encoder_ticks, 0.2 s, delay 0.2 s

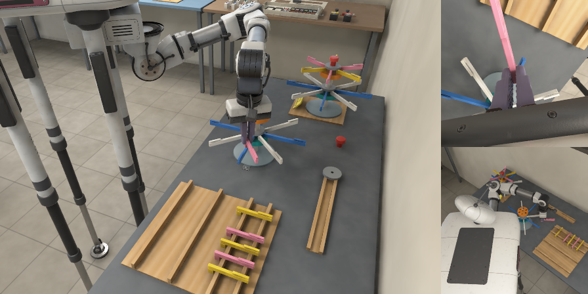R joints -4 106 82 118 72 90 -22, 469 -348 993, 0 1 -100, -100 4 0, 7. Torso joints 627. Base. Camera 206 -1047 1538, 20 77 -61, 97 -26 -1
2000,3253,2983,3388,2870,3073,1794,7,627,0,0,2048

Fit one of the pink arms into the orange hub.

1824,3219,2870,3441,2841,3177,2188,0,627,0,0,2048
